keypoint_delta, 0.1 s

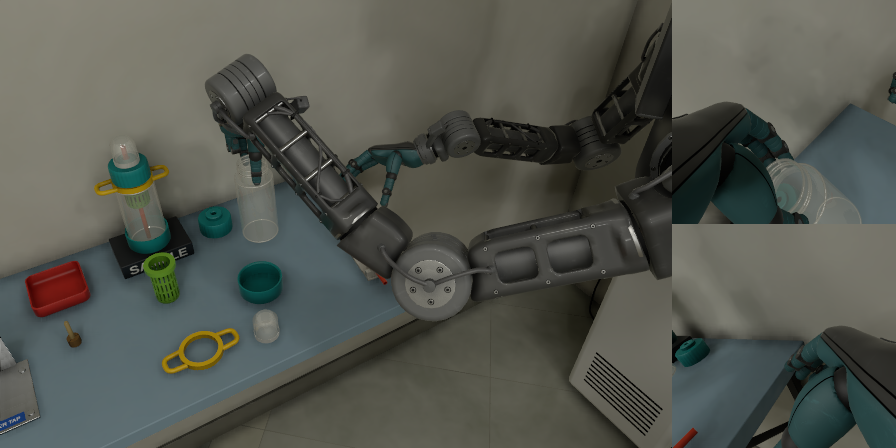R 53 704 943, -57 58 -59, -72 0 69, 96, tips 15 -12 123, 21 106 124, 4 106 125, -13 107 122. L -144 549 800, 0 100 0, 28 0 -96, 45, tips 15 -15 124, 24 -74 125, 6 -75 125, -10 -40 59. Base. Camera 727, 0 65 76, 100 0 0

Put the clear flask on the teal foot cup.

R500500499 L493478457496500512505500483t501479496i499510498m500512497r500499498 B500500500
